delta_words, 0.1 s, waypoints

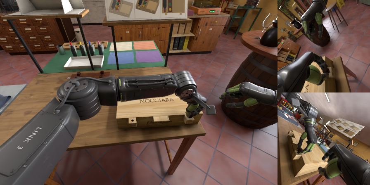R 367 370 354, -45 83 35, -64 -56 52, 14, tips 15 26 124, 15 67 126, 6 43 74, -10 40 66, -21 39 60. L 230 428 334, -2 100 3, -89 -1 -45, 13, tips 16 -32 124, 24 -60 125, 8 -60 125, -10 -43 56, -22 -42 51. Base. Head -6 42. Camera 546, 0 67 74, 100 0 0

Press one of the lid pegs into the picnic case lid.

R left 1 down 1 tipaway 0 open 1t499499499i500500500m500500500r500500501l500500500 L near 1 tipaway 0 close 13t501472488i498513495m497517490r500500500l501500500 B500500500
